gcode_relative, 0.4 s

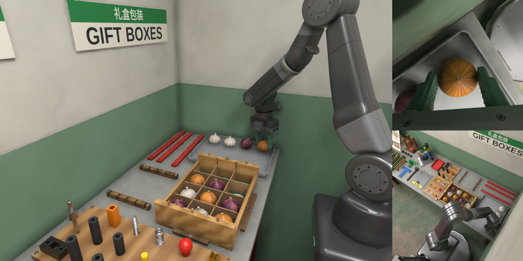R 371 -307 41, -10 -5 -99, -85 52 5, 50. Base. Camera 291 637 499, 35 -85 -40, -92 -38 0

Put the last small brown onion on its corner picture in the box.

G91 G1 X3.6 Y5.4 Z32.4 A-0.5 B0.2 C0.3 S45.3
